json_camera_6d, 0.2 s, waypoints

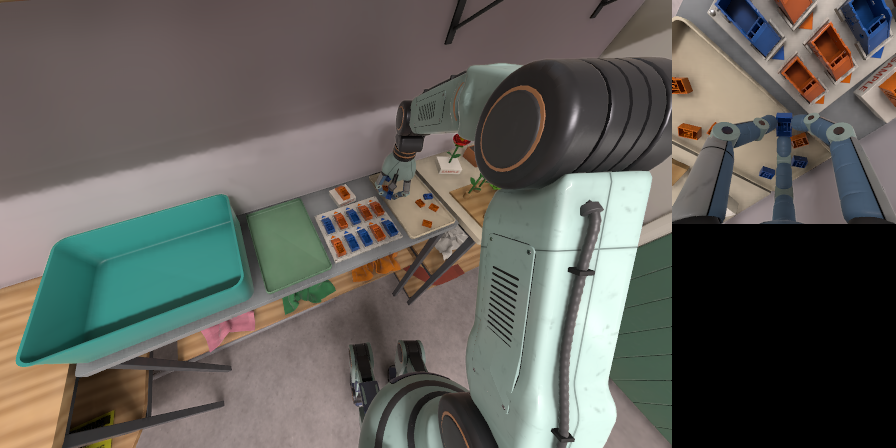R 175 -102 717, -2 55 84, -62 -67 42, 19, tips 0 -18 146, 16 9 146, -15 9 146. Camera 592, 0 -56 -83
{"arm": {"position": [0.175, -0.102, 0.717], "rotation": [-0.785, 0.509, -0.354, -0.619, -0.666, 0.416], "gripper": 0.019, "thumb": [0.000, -0.018, 0.146], "index": [0.016, 0.009, 0.146], "middle": [-0.015, 0.009, 0.146]}}

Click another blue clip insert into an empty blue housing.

{"arm": {"position": [0.145, -0.072, 0.690], "rotation": [-0.652, 0.623, -0.432, -0.756, -0.576, 0.310], "gripper": 0.004, "thumb": [0.000, -0.013, 0.144], "index": [0.010, 0.006, 0.144], "middle": [-0.010, 0.005, 0.144]}}
